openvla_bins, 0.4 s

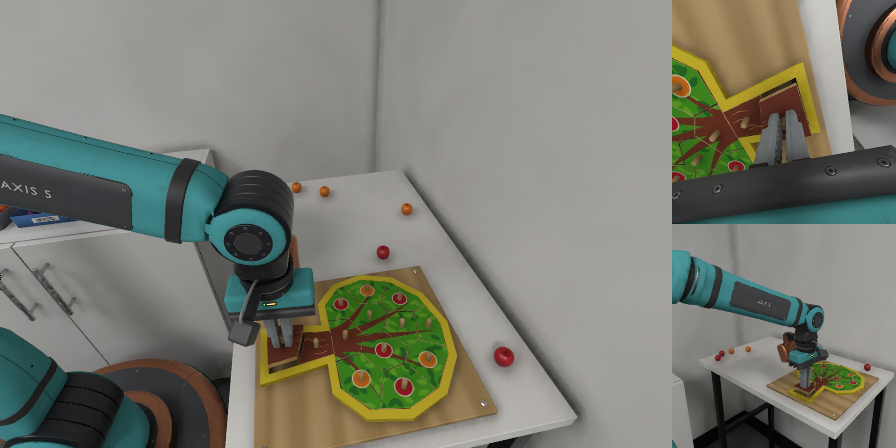R -81 171 499, 4 80 60, -100 8 -4, 7. Base. Camera 483, -4 -80 -60

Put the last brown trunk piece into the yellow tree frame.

128 130 130 128 128 128 0 128 128 128
